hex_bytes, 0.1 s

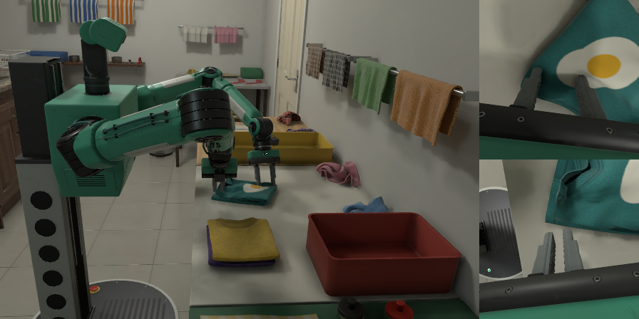R -52 548 1218, -4 90 43, 100 0 9, 11. L 117 582 1345, 12 90 -42, -96 1 -26, 44. Base. Camera 610, 1 34 94, 100 -3 0

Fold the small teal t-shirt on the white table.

800800800800800800E548128147897E6806851986800800800
